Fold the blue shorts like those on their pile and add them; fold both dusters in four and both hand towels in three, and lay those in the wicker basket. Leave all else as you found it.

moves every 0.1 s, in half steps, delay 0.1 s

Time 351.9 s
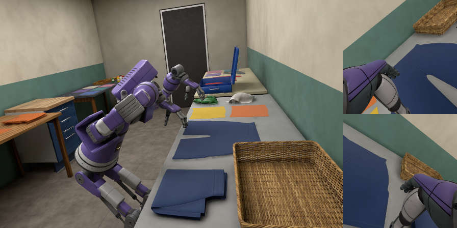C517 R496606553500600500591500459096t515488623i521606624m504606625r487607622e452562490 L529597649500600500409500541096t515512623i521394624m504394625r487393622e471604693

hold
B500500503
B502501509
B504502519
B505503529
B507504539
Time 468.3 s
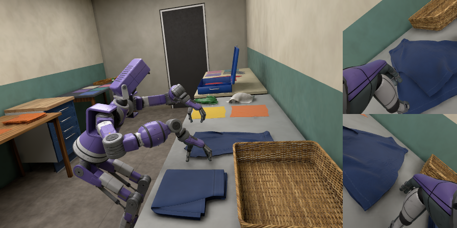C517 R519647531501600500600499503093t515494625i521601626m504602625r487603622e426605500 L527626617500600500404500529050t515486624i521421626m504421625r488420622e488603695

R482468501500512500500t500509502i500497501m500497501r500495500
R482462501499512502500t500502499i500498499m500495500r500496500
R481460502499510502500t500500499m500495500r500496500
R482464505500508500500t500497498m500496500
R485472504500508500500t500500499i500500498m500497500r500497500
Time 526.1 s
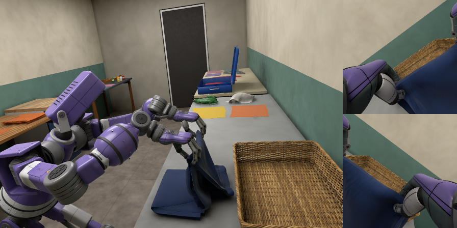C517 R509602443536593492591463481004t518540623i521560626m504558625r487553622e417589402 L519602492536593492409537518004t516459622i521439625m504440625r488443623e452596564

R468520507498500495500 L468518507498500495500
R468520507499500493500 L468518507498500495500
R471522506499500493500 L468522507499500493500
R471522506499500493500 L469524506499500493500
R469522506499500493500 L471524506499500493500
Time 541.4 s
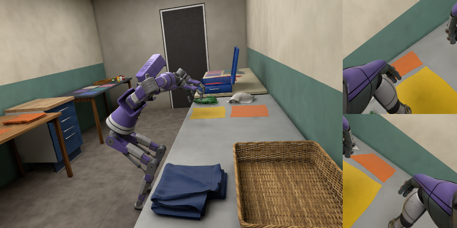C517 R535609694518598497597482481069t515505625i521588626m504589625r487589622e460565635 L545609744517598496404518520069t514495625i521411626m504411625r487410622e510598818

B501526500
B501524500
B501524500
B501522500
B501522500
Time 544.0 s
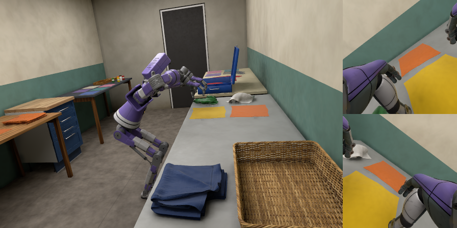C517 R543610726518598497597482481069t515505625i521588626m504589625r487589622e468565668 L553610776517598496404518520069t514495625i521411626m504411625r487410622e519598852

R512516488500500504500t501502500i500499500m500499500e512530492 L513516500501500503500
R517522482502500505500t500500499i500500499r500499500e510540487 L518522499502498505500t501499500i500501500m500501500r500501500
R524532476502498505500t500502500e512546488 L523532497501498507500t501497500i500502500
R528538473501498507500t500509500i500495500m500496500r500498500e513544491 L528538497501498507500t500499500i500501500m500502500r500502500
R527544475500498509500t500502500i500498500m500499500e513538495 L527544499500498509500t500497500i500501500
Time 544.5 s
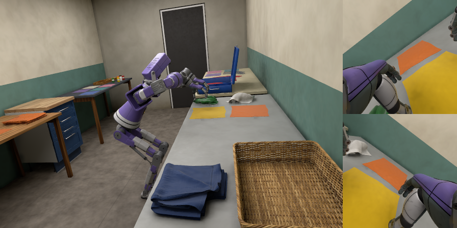C517 R547615722514599498597486482067t515506624i521588625m504588625r487589622e471573666 L557615776513599497403514519066t515493625i521412626m504412625r487411622e519600851

R524546476500500509500m500498500r500498500e507528494 L525544498502500510500t500492500i500505500m500503500r500502500
R522548477501500507500 L523546497503500508500t500499500i499500500m500501500
R520546481501498507500t500499500i500499500m500498500r500498500 L521546497501498507500t500495500i500504500m500503500r500502500
R518548484500498509500m500499500 L518548499501498507500t500503500i500500499m500501500
R516550490502498510500 L516550499501498507500t500501500i500501500m500501500r500502500
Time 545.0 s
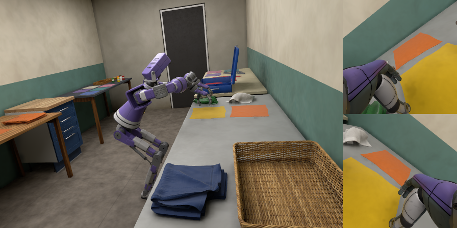C517 R554629716505600499598495483061t515508624i521585625m504585625r487586622e474582665 L564629775505600499402505518058t515489625i521416625m504415625r487414622e519607850

R510550492501500507500t500501500m500499500r500499500 L512550499501498507500
R508550493500500504500 L510552498502498505500
R505552494 L507550499501500503500
R506550496 L504548500
R503544497 L503546499e495516506
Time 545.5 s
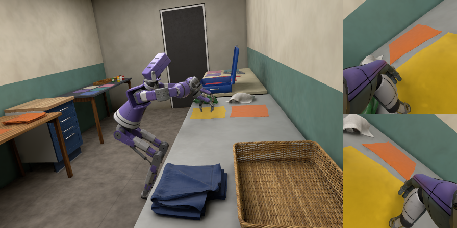C517 R555641714501600500599499483060t515509624i521585625m504584625r487585622e476587666 L566641775500600500401500517060t515490625i521415626m504415625r487415622e519612849

R503536499 L503536499
R501524498 L502524501
R500516500 L500516500
hold
L500502500
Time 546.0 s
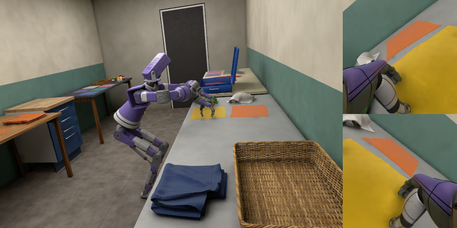C517 R556648714501600500599499483060t515509624i521585625m504584625r487585622e476591666 L566648775501600500401501517060t515490625i521415626m504415625r487415622e518615850

hold
R500500500
hold
R500504500 L500502500
R500506500 L500506500
R500508500 L500508500
R500508500 L500508500
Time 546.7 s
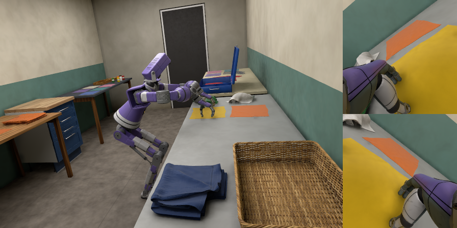C517 R556649714501600500599499483060t515509624i521585625m504584625r487585622e477592666 L566649775501600500401501517060t515490625i521415626m504415625r487415622e518615850

R500508500 L500508500
R500508500 L500508500
R500508500 L500508500
R500510500 L500510500t500501500
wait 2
Rt501501500m500501500 L500508500
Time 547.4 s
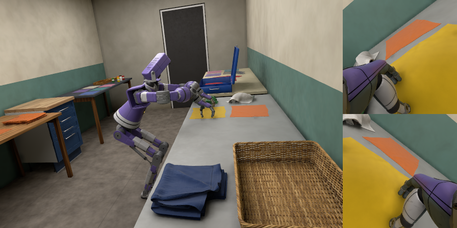C517 R556650714501600500599499483060t515509624i521585625m504584625r487585622e477592666 L566650775500600500401500517060t515490625i521415626m504415625r487415622e518616850

R498508499
hold
Lm501501501
Rm501500500
Lt500501499
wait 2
Lt500501500
R500508500m500500501
R500508500501500503500
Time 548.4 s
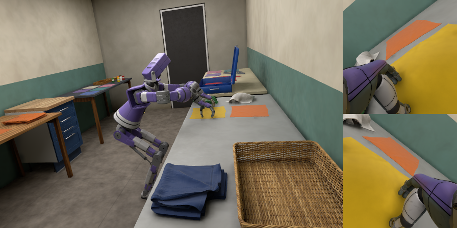C517 R556650714501600500599499483060t515509624i521585625m505585625r487585622e477592666 L566650775501600500401502517061t515491624i521415626m504416625r487415622e518616850

R500510500m499500501 L498510499500500500500m499500500
R500510500t500502500i500498500m499498500r500498500 Lt500498501i500502500m500502500r500502500
Rt500506500i500496500r500494500 Lt500495501r500506500
Rt500512500i500494500m500497500 Lt501489500i500505500m500503500
Rt501516499i500492500m500496500r500495500 L500508500t501484499i500507499m500504499
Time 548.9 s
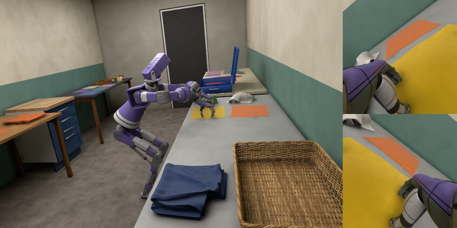C517 R556650714501600500599499483057t515511624i521582625m504583625r487581622e477592666 L566650775501600500401501517058t515490624i521417626m504417626r487419622e518616850

Rt501514499i500493500m500495500r500496500 L502508501m500504499r500502500
Ri500494500m500495500r500495500 Lt501488498i500506499m500506499r500504500
R500508500m500495500r500495500 Lt501494499i500504500r500505500
Rt500499500i500498500m500497500r500498500 Lt500499500i500502500m500503500r500503500
R498510499t499493501i500501500m500500501r500502500 Lt500506502i500498501m500500501r500499500
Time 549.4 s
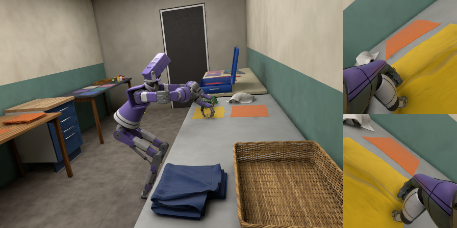C517 R556650714501600500599499483034t516526623i521575625m504576625r487574622e477592666 L566650775502600500401502517034t516474623i521426625m504424624r487425622e518616850

Rt499490501i500503500m500502501r500504500 L500508500t499510502i500497501m500498501r500497500
Rt499490501 Lt499511502i500496501r500497500
Rt499491500i500503500 Lt499512501m500498500
Rt500493500i500502500m500502500 Lt500511501i500499500
Rt500494500i500502500 Lt500511501
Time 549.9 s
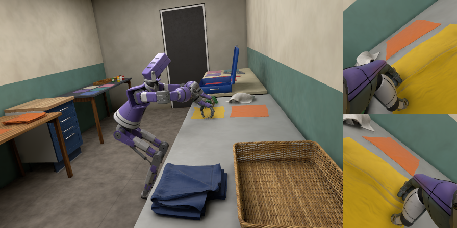C517 R556650714500600500599500483046t515516624i521578625m504576625r487578622e477592666 L566650775502600500401502517044t515481624i521422626m504422625r487422622e518616850

R498508499t500500501i500499501m500500501r500499500 Lt500504500i500502499m500502500r500502500
Rt500506500i500498500m500499500r500495500 Lt501496500i500503500m500501500r500506500
R498510499t501512499i500495500m500497500 Lt501489499i500505500m500502500
Rt501517497i500492498m500496499r500496500 L500508500t501484498i500507499m500503499
R500510500i500492499m500496500r500497500 Lt501485498i500507499
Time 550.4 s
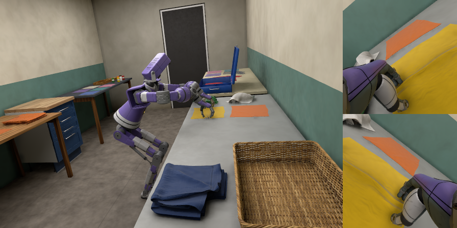C517 R556650714500600500599500483039t515521624i521575625m504575625r487573622e477592666 L566650775501600500401501517039t515479624i521426625m504423625r487427622e518616850

Rt500509498i500493499m500496499r500496500 Lt501489498i500506499m500504499r500503500
Rt500505500i500495500m500496500r500496500 Li500505499m500504500r500504500
Ri500496500m500496500r500496500 L498508499t500498500r500504500
Rr500496500 Lt500502501i500502500m500502501r500503500
R498510499t500499501m500498501r500496500 L498508499t500504501i500500501r500503500
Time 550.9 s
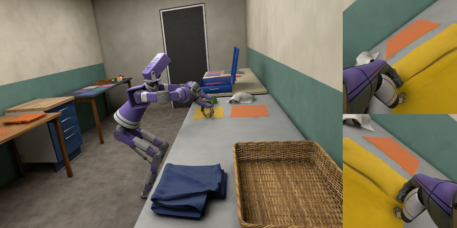C517 R556650714501600500599499483019t516534622i521566624m504569624r487568622e477592666 L566650775502600500401502517019t516466622i521433624m504429624r487432622e518617850

Rt500497501i500500501 Lt500503501m500501501
Rt499496501i500501501r500499500 Lt500503501r500502500
Rt499493502m500500501r500503500 L500510500t500501501m500501500
Rt499499501m500501501r500499500 Lt500496500i500503500m500503500r500501500
Rt500504499i500499500m500499500 Lt500493498i500505499m500504499r500501500
Rt501509498i500496499m500498500 Lt500492498i500506499r500502500
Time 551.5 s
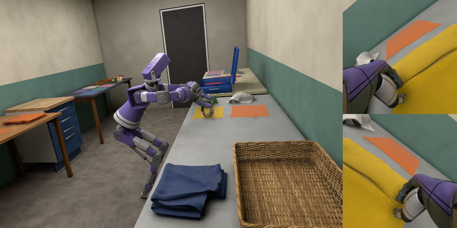C517 R556650714501600500599499483020t515531623i521566625m504567625r487566622e477592666 L566650775502600499401502517017t516466623i521435625m504432624r488435622e517617850

R498510499t501511497i500495499m500497499r500498500 Lt501493498i500505499m500503500r500502500
Ri500495499 Lr500502500
Rt500505499m500498500r500498500 Li500503500m500502501r500502500
Ri500498500 Lt500498500r500502500
Rt500502500i500498500m500499501r500498500 Li500503500m500502500r500502500
R498510499i500498500m500499501 Lt500497499r500502500
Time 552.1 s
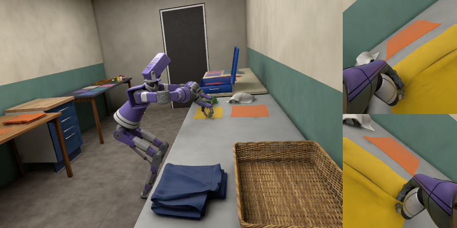C517 R556650714501600500599499483003t516543621i521560623m504563623r487562622e477592666 L567650775502600499401502517005t516458621i521441624m504437624r488439622e517617850

Rt500502500i500498500m500498501r500498500 L498510499t500496499i500503499m500502500r500502500
Rt500503499i500497499m500498500r500498500 Li500503499
Ri500497500r500498500 Lr500501500
Rt500504499m500499500 Lt500496499i500504499m500501500r500501500
hold
Ri500497499r500499500 Lr500501500
Rt500505498i500496499m500498500
R498510499r500499500
hold
Rr500499500
hold
R497510501 Lm500501500
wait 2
R498506499 L498506499
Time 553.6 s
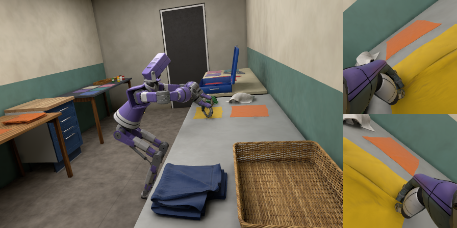C517 R556650714501600500599499483001t517543622i521559624m504560624r487557622e477592666 L566651775502600499401502517002t516458621i521441624m504440624r488442622e517617850

R498500499 L498500499
R500490500 L500490500i500505499
R500478500501500503500m500498500 L500478500
R502464501i499496499 L503464499501500503500t500496499r500501500
R503458499499502502500 L505458498m500501500
R505456498t500506498r500499500 L507454499501502503500t500495498
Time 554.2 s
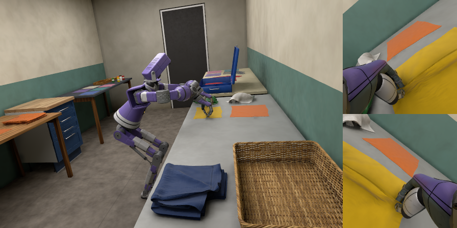C517 R556646714499600500599501483001t516543622i521558624m504559624r487557622e477591666 L566646775501600500401501517001t516457621i521442624m504440624r488442622e518615850

R507456499i500495499 L507454499i499505499m500502500r500501500
R507452499500500496500 L511452496499502497500
R512452499499502493500t500507498m500498499 L515452496498502495500
R517454497499502493500r500499500 L519452498499502493500t501494498r500501500e505472494
R521454497498500495500i500495498 L524454496499500493500
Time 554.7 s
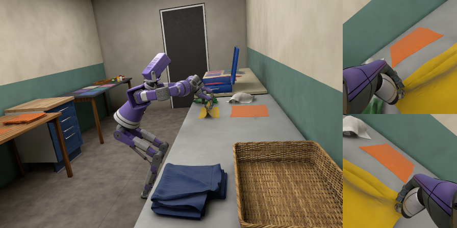C517 R558634713501600500598499482001t516543622i521558625m504559624r488556622e477586667 L569634774502600500402502518001t516458622i520443624m504441624r488443622e520609847

R523458493498500495500m500498499 L527458495499500493500
R527462493499502493500i500494498 L527464493499502493500i500505498m500502499
R528472495499502493500t500507497 L529470494499502493500
R531476494498502490500 L534476493497500492500
R535482492498502490500 L539480492498500490500
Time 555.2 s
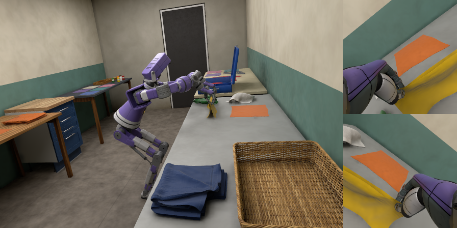C517 R565623712507600498598493481000t516543622i521558625m504559624r488555622e478582669 L576624773508600499402508519001t516458622i521442624m504441624r488444622e522604844

R537484491498500490500 L539484492498502490500
R535490492499500493500 L536490492497502492500
R529494494499500493500 L531494494499500493500
R520498496 L520496494500500496500
R512498497499500497500 L512498497
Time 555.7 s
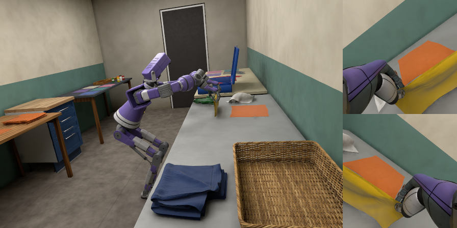C517 R574620710514599497597486480000t516543622i521558625m504559624r488555622e481582672 L586620771515599497403515520001t516457622i521442624m504441624r488444622e523603840

L507500499499500497500
R502500501
hold
hold
hold
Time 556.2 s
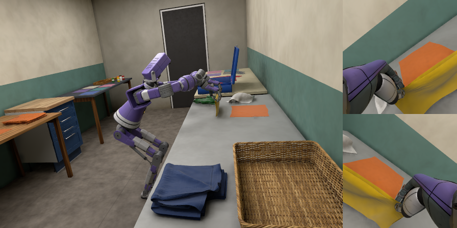C517 R576619710515599497597484480000t516543622i521558625m504559624r488555622e482582673 L588619770517599497403517520001t516457622i521442624m504441624r488444622e523603840

hold
hold
hold
hold
hold
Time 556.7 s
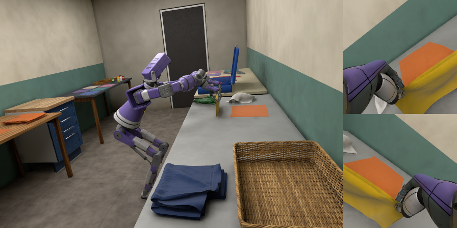C517 R576619710515599497597484480000t516543622i521558625m504559624r488555622e482582673 L588620770517599497403517520001t516457622i521442624m504441624r488444622e523603840

hold
hold
hold
R498502499 L497500501
R496504500499500497500 L495504502
R490508502500500496500e491498491 L489508504499500497500
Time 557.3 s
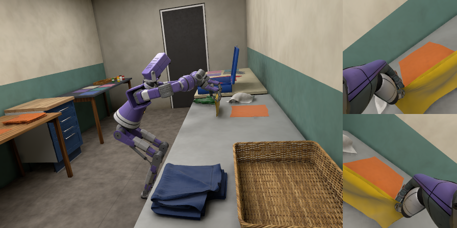C517 R575620710516599497597484480000t516543622i521558625m504559624r488555622e482582673 L588620770517599497404517520001t516457622i521442624m504441624r488444622e523603840

R483512503501500494500 L483512503
R478514505499500493500 L478514505498500495500
R473518505497500492500 L473516505499500493500e492508527
R471518506499500493500 L471516506499500493500
R469518506499500493500 L469516506499500493500
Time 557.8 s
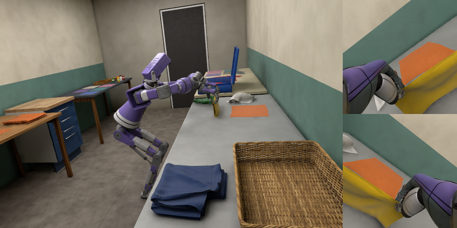C517 R570623711522597495596478481000t516543622i521558625m504559624r488555622e478583669 L582623772521598496404522520001t516457622i521442624m504441624r488444622e521605845

R469516506499500493500 L468516507499500493500
R468516507497502492500 L468516507499500493500
R468516507497500492500 L468516507499500493500
R469516506499500493500 L468518507499500493500
R469518506499500493500 L469518506499500493500
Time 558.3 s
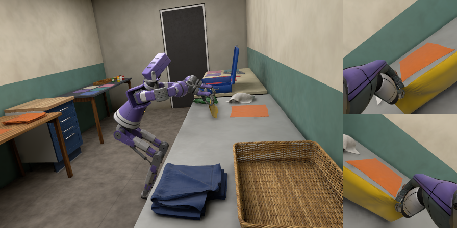C517 R562627712529596494594470481000t516543622i521558625m504559624r488555622e474586664 L574627773528596494406529519001t516457622i521442624m504441624r488444622e519609851

R471518506498500495500 L471518506498500495500
R471520506498500495500 L471520506498500495500t500494498
R471522506498500495500 L471522506498500495500
R473524507498500495500e489508491 L472522505499500493500
R473522505499500493500e490508493 L473522505499500493500
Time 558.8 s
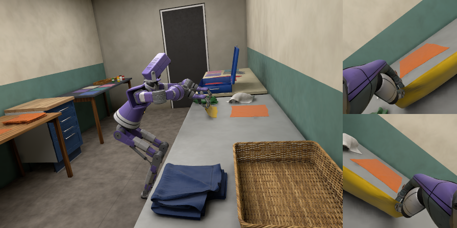C517 R554632714534594493592465481000t516543622i521558625m504559624r488555622e470590661 L567632775534594493408535519001t516457622i521442624m504441624r488444622e516613856

R473522505499500493500 L473524507498500495500
R473524505500500496500 L473524505500500496500
R475524506500500496500 L473524505500500496500e491508511
R474526504 L475524506500500496500
R473526505499500497500 L475526506499500497500
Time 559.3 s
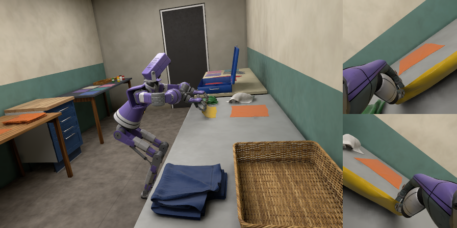C517 R548638715540592492590460482000t516543622i521558625m504559624r488555622e468593659 L560638776539592492410540518001t516457622i521442624m504441624r488444622e513617859

R475526506499500497500 L476528504499500497500
R478528505499500497500 L478526505500500496500
R480526504499500497500 L480524504
R482524505499500497500e504490502 L483524503499500497500
R487518505499500497500e512458508 L486518502
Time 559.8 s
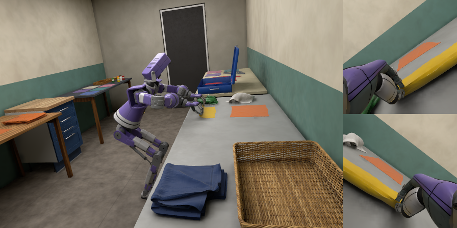C517 R541646717542590492588457482000t516543622i521558625m504559624r488555622e467597658 L554645777542590491412543518001t516457622i521442624m504441624r488444622e510622862

R491512509e524428520 L490514502
R494508504e524412529 L493508501
R497502497e515432525
R498502495500502500500e505476509
Re503496503
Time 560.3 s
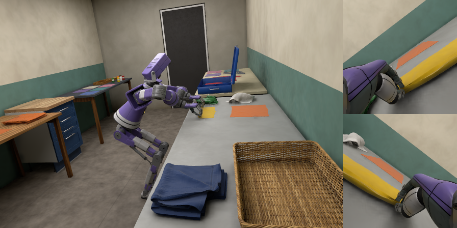C517 R540648717543590491588456482000t516543622i521558625m504559624r488555622e471582663 L552648778542590491412543518001t516457622i521442624m504441624r488444622e509623862

hold
hold
R503498499 L503500499
R505498498t500507498e496510494 L504498500
R505498498t500503499i499496499m500498500r500501500e496516494 L504498500t500498499i500504499m500501500r500499500
